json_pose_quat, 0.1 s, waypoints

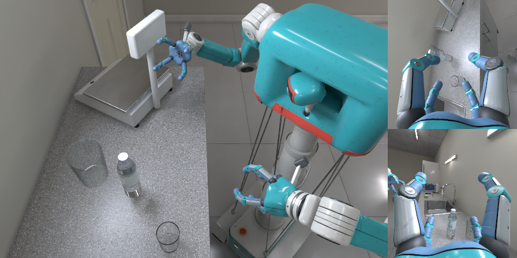R 307 -405 1270, 86 40 32, 51 -63 -59, 116, tips 0 -65 124, 65 0 124, 0 64 124, -64 0 124. L 466 50 1228, -5 -86 -51, -98 14 -14, 69, tips 0 45 124, 38 0 124, 0 -38 124, -38 0 124. Camera 820 213 1861, -46 -46 -76, -71 71 0
{"right": {"position": [0.307, -0.405, 1.270], "rotation": [0.425, -0.581, 0.069, -0.691], "gripper": 0.116, "thumb": [0.000, -0.065, 0.124], "index": [0.065, 0.000, 0.124], "middle": [0.000, 0.064, 0.124], "ring": [-0.064, 0.000, 0.124]}, "left": {"position": [0.466, 0.050, 1.228], "rotation": [0.331, 0.543, -0.678, 0.368], "gripper": 0.069, "thumb": [0.000, 0.045, 0.124], "index": [0.038, 0.000, 0.124], "middle": [0.000, -0.038, 0.124], "ring": [-0.038, 0.000, 0.124]}}

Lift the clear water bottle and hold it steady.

{"right": {"position": [0.357, -0.395, 1.235], "rotation": [0.481, -0.508, 0.230, -0.676], "gripper": 0.117, "thumb": [0.000, -0.066, 0.124], "index": [0.066, 0.000, 0.123], "middle": [0.000, 0.066, 0.123], "ring": [-0.066, 0.000, 0.123]}, "left": {"position": [0.480, 0.022, 1.218], "rotation": [0.288, 0.532, -0.726, 0.328], "gripper": 0.043, "thumb": [0.000, 0.032, 0.122], "index": [0.019, 0.000, 0.119], "middle": [0.000, -0.019, 0.119], "ring": [-0.019, 0.000, 0.119]}}
